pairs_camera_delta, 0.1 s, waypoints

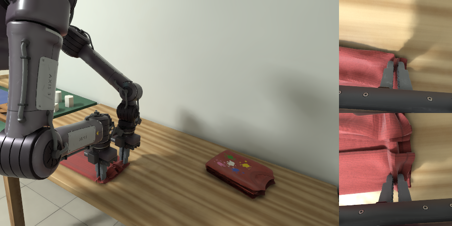R -246 224 889, -9 91 41, 87 27 -42, 8. L -184 188 994, -13 93 34, 87 28 -41, 7. Base. Camera 581, 12 -92 -37

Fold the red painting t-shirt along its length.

R: position x=+4 y=-13 z=-10 rotation rx=+0.0 ry=-0.1 rz=+0.4 grip=-2 | L: position x=+6 y=-13 z=-7 rotation rx=+0.3 ry=+0.3 rz=-0.1 grip=-1 | base forward=+0 left=+0 turn_left=+0.0
